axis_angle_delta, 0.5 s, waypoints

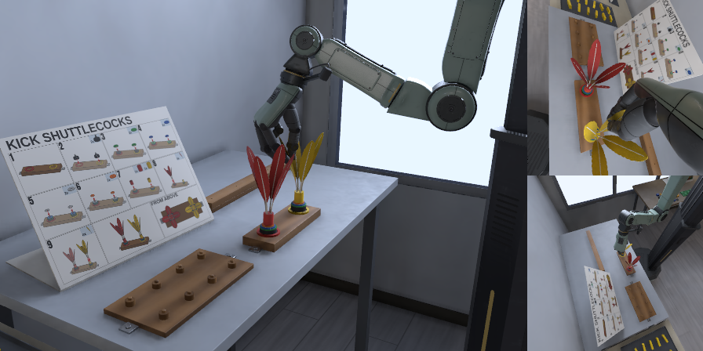R 346 286 1007, -6 -29 -95, 24 92 -30, 0, tips 19 47 148, 27 61 150, 10 62 149, -13 52 67. Base. Camera -632 945 1344, 81 -49 -31, -52 -86 1

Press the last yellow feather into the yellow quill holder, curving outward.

position: 0.8 -0.2 -0.1; rotation: 0.02 0.09 -1.00 11.0; thumb: 0.4 2.9 -1.3; index: -0.1 -1.6 -0.7; middle: -0.3 -1.3 -0.7; ring: 0.0 0.0 0.0
base: 0.0 0.0 0.0
